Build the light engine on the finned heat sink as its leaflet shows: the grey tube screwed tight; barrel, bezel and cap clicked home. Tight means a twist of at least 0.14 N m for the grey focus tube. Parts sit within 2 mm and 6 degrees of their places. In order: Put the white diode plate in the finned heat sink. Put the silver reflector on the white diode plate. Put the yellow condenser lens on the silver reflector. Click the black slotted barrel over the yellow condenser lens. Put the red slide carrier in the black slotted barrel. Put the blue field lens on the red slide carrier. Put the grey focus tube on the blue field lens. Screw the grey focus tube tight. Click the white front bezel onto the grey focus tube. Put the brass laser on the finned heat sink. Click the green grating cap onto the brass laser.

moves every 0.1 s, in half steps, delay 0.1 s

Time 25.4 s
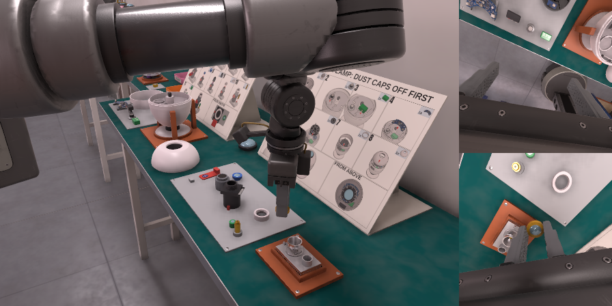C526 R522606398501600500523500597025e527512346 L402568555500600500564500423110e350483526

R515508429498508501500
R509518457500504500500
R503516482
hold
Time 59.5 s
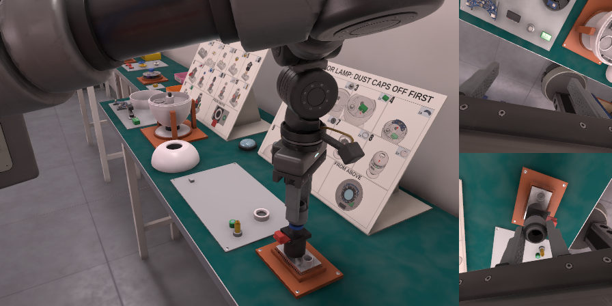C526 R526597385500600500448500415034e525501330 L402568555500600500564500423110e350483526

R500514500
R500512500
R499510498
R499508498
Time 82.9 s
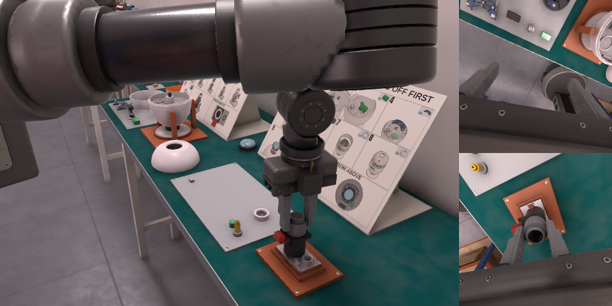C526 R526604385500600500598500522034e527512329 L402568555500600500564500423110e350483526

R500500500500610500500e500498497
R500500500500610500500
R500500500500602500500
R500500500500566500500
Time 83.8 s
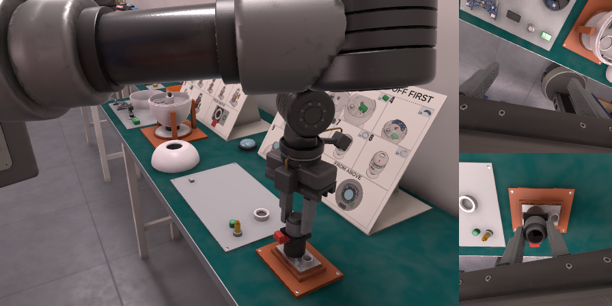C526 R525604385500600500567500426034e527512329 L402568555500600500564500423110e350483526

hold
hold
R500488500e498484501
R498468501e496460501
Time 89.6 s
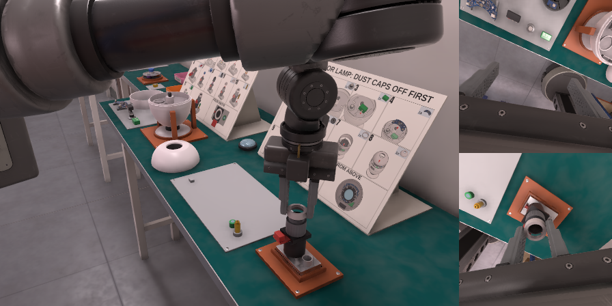C526 R526597385500600500596500471033e526506328 L402568555500600500564500423110e350483526

R500508500
R500508500
R500508500
hold
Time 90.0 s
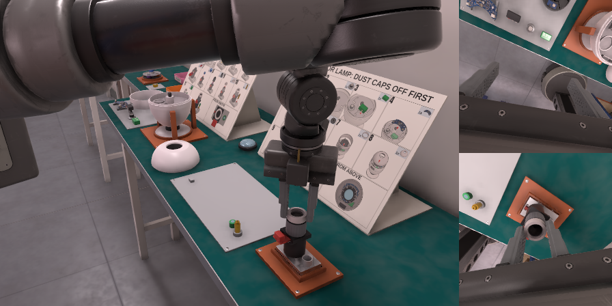C526 R526599385500600500596500471033e526507329 L402568555500600500564500423110e350483526

hold
R499508498
R499514498
R499520498
R500524500
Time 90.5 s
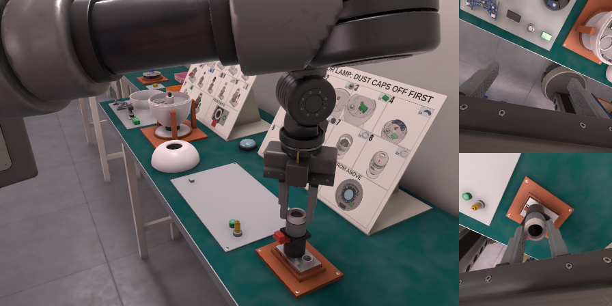C526 R525599385500600500596500471033e526507329 L402568555500600500564500423110e350483526

R500524500
hold
R500516500
R502508499
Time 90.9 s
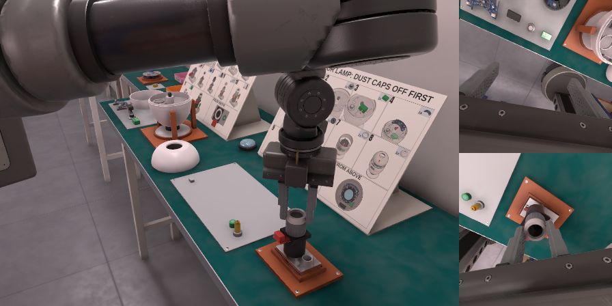C526 R525600385501600500596499471033e526507329 L402568555500600500564500423110e350483526

R500502500
R499496498
R499494498
hold
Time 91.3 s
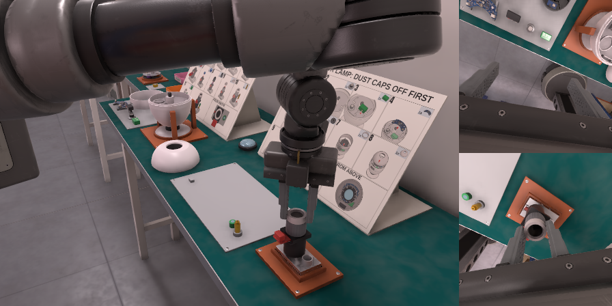C526 R526600385500600500596500471033e526507329 L403568555500600500564500423110e350483526

hold
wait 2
R500502500
R500506500
hold
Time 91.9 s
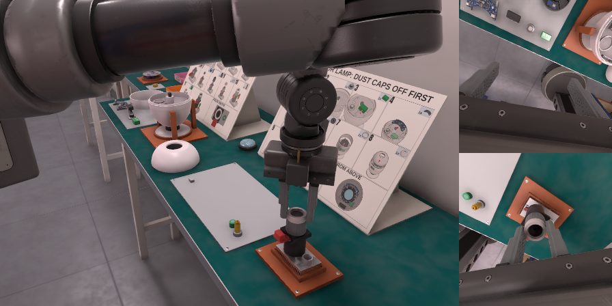C526 R526599385500600500596500471033e526507329 L403568555500600500564500423110e350483526

hold
hold
R500502500500500500510
R500502500500500500509
hold
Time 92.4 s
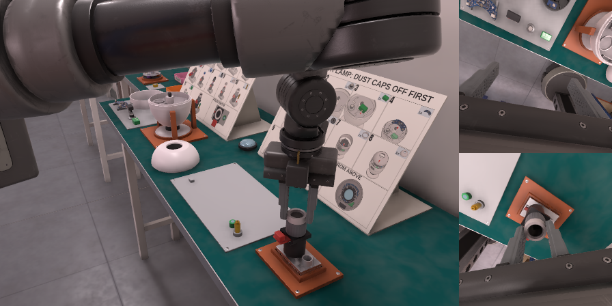C526 R526600385500600500596500471033e526507329 L402568555500600500564500423110e350483526

hold
R500496500
R496476501
R488458507500498500500
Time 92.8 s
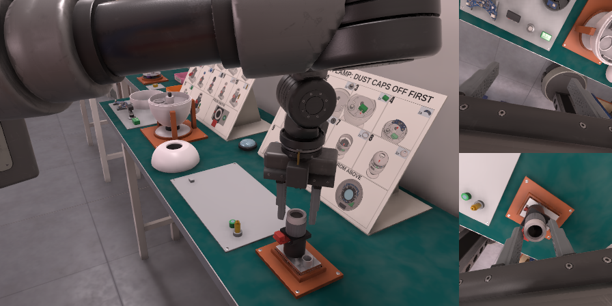C526 R526600385500600500596500471042e526507329 L403568555500600500564500423110e350483526

R468462523500492500500e498470522
R444482542500484500500e500478548
R424518559500476500500e505502573
R415546566500472500500e506522590
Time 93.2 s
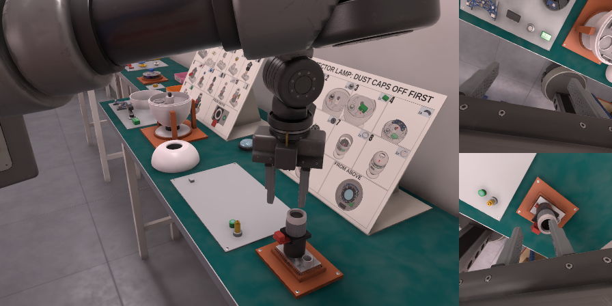C526 R521593388500600500597500475042e526503333 L402568554500600500564500423110e350483526

R419564562500476500500
R432570552500480500500
R455564534
R477552513500496500500
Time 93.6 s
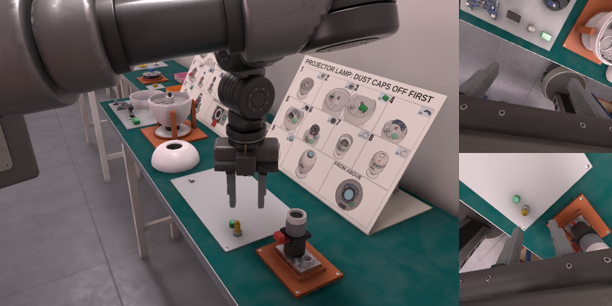C526 R503605401500600500600500494042e526509352 L402568555500600500564500423110e350483526

R493530503
hold
R500500500
hold
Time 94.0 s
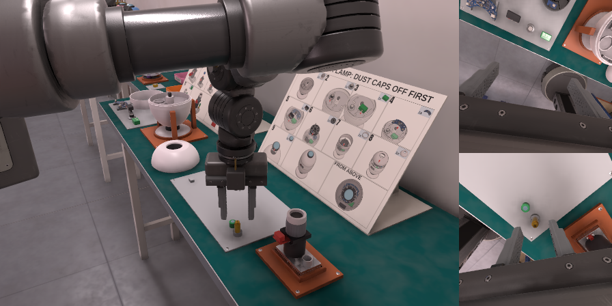C526 R500612403500600500600500496042e526515356 L403568555500600500564500423110e350483526

hold
R500510500501498502482
R500520500
R499526498
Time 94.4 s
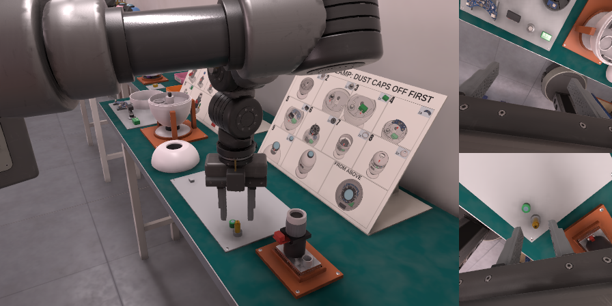C526 R500613403500600500600500497034e526515356 L402568555500600500564500423110e350483526

R499524498
R500520500
R500516500
R500508500
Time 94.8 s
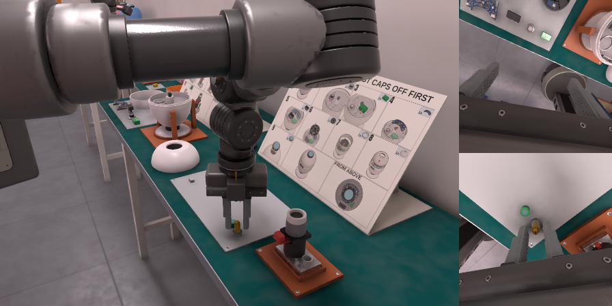C526 R500618403500600500600500497024e526519356 L402568555500600500564500423110e350483526

hold
R500500500
hold
hold
R500500500500500500476
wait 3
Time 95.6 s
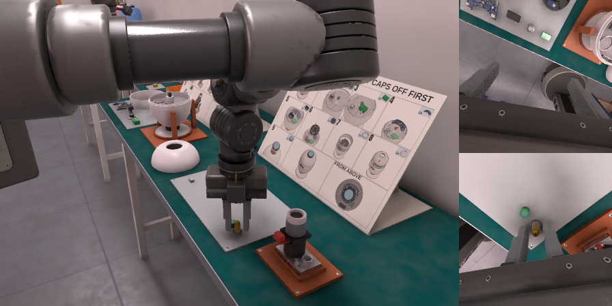C526 R500619403500600500600500497017e526520357 L402568555500600500564500423110e350483526

hold
hold
R500486500
R502462499e501466494
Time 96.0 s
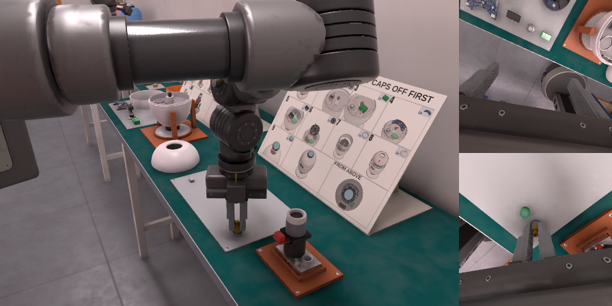C526 R500619403500600500600500497010e526520357 L402568555500600500564500423110e350483526

R511434488500496500500e501444479
R527412473498490501500
R549406453500478500500
R568412435500466500500
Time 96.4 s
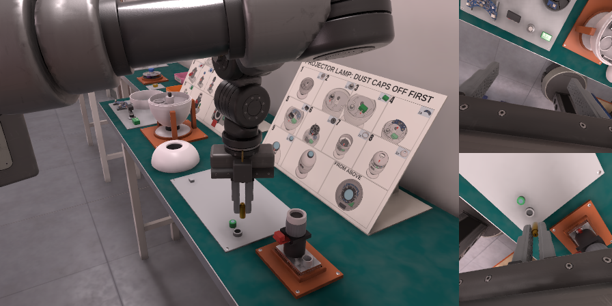C526 R504604400500600500600500502010e526511352 L402568555500600500564500423110e350483526

R582426424500454500500
R589438419500448500500e484462397
R582466424498454501500
R570500436499464498500
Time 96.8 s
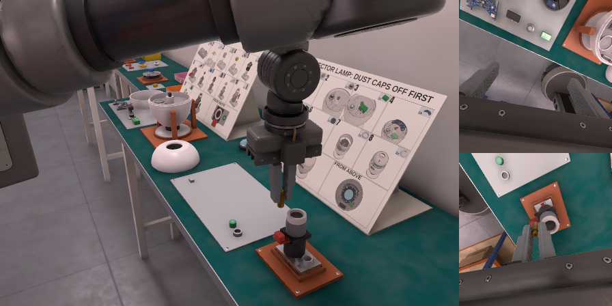C526 R521590384499600501594500534010e525501329 L403568555500600500564500423110e350483526

R551540454499476498500
R528578475
R511588491
R502576499
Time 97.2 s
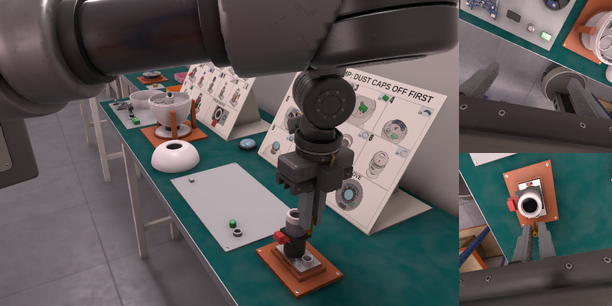C526 R530600376499600500589501546010e524505321 L402568555500600500564500423110e350483526

R498550501
R497522500
hold
hold
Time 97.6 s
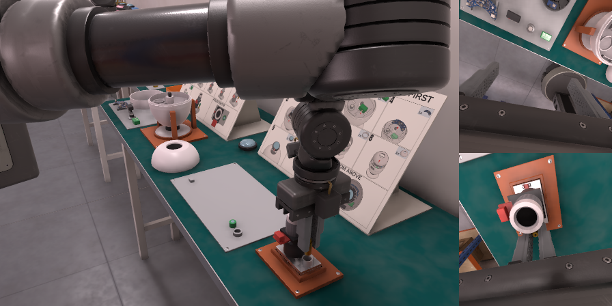C526 R530608376499600500589500546010e526512322 L402568555500600500564500423110e350483526

hold
R500504500
R500510500
R500512500
R500512500e501496507
